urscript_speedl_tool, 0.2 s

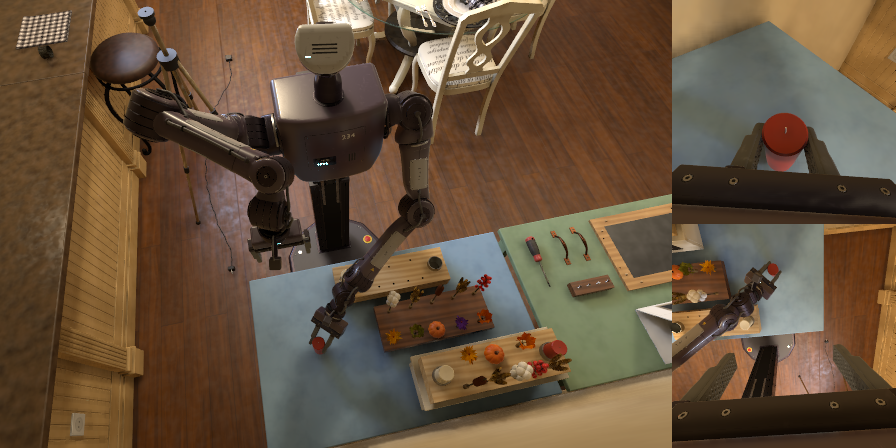R -154 910 391, 0 100 0, -98 0 -19, 110. L -97 1407 262, -42 64 -64, -84 0 55, 43. Base. Camera 1486, -2 89 46, 100 3 0

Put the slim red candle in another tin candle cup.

speedl(in_tool([0.000, 0.000, 0.000, 0.00, 0.00, 0.00]), a=5) # right
rq_move(0) # right
speedl(in_tool([0.070, -0.003, -0.073, 0.00, 0.00, 0.00]), a=5) # left
rq_move(170) # left
set_base([0.000, 0.000, 0.00])
